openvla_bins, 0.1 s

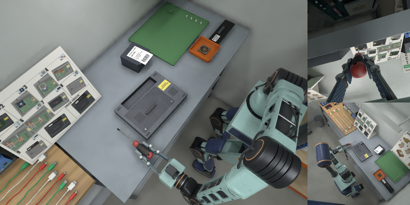R -44 199 834, -77 -53 37, -64 69 -35, 31. Base. Camera 884, 0 -45 -89

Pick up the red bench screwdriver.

127 112 120 118 149 147 41 128 128 128
